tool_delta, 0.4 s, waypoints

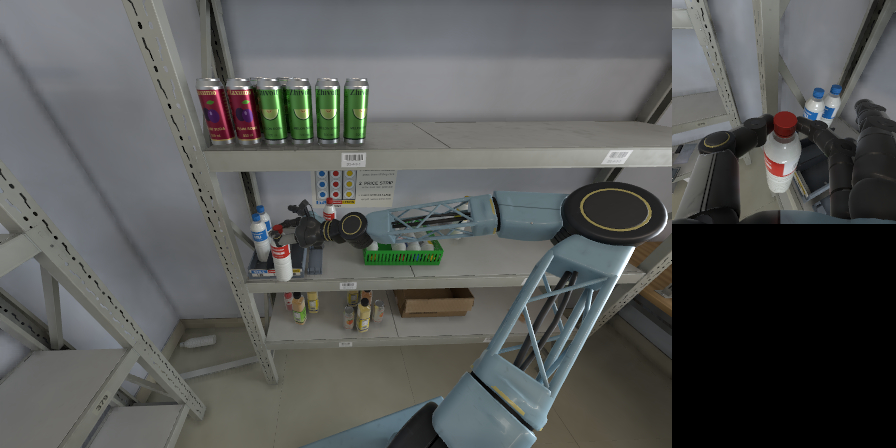R -187 439 611, -88 27 38, 40 0 92, 22, tips 0 -22 175, 30 100 175, 0 22 177, -30 100 175. Base. Head -15 34. Camera 1651, 0 56 83, 100 0 0

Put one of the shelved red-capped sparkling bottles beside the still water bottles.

R504489520503500499485t500530486i500500500m500456476r500500500 B500500500
